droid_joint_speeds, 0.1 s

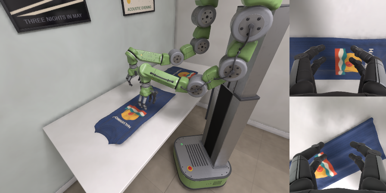R joints 0 -1 55 51 119 131 -70, 550 -253 176, 3 -22 -98, -94 -33 4, 66, tips 19 -42 147, 18 40 146, -18 39 146, -18 -39 147. L joints -29 4 31 71 129 135 23, 468 -13 120, 0 1 -100, 71 70 0, 65, tips 19 40 147, 18 -41 147, -18 -40 147, -18 41 147. Torso joints 821. Base. Camera 486 722 694, 0 -82 -57, -100 6 -8

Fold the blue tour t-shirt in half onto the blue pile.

[-0.04, 0.41, -0.45, -0.24, 0.43, -0.36, 0.01, 0.46, 0.000, 0.054, -0.001, 0.000, 0.000, 0.000, 0.000, 0.000, 0.000, 0.000, 0.000, 0.000, -0.08, 0.08, -0.19, -0.04, 0.18, -0.26, 0.26, 0.48, 0.000, 0.000, 0.000, 0.000, 0.000, 0.000, 0.000, 0.000, 0.000, 0.000, 0.000, 0.000, 0.000, 0.000, 0.000, 0.00]
